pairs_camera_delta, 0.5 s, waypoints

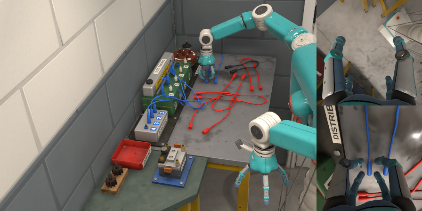R 253 -152 2102, 8 87 49, 53 38 -76, 36, tips 0 -25 123, 25 0 123, 0 25 123, -25 0 123. L 312 235 1224, 9 83 55, 4 -56 83, 126, tips 0 73 123, 73 0 123, 0 -73 123, -73 0 123. Base. Camera 1881, -9 -83 -55

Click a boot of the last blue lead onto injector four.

R: position x=+1 y=+13 z=+8 grip=-1 thumb thumb_x=+0 thumb_y=+0 thumb_z=+0 index index_x=+0 index_y=+0 index_z=+0 middle middle_x=+0 middle_y=+0 middle_z=+0 ring ring_x=+0 ring_y=+0 ring_z=+0 | L: position x=+0 y=+0 z=+0
